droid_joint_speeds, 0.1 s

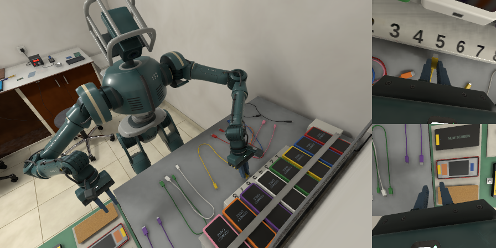R joints 4 63 6 131 66 -97 26, 381 -345 127, 34 6 -94, 15 -99 0, 28. L joints 83 34 -99 86 67 -66 59, 579 167 39, 35 0 -94, 1 -100 0, 15. Torso joints 383. Base. Camera 834 -258 766, -63 40 -66, 61 79 -10

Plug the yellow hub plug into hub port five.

[0.00, 0.00, 0.00, 0.00, 0.00, 0.00, 0.00, 0.75, -0.01, -0.06, 0.02, -0.14, 0.04, 0.01, -0.08, 1.00, 0.000, 0.000, 0.000, 0.00]
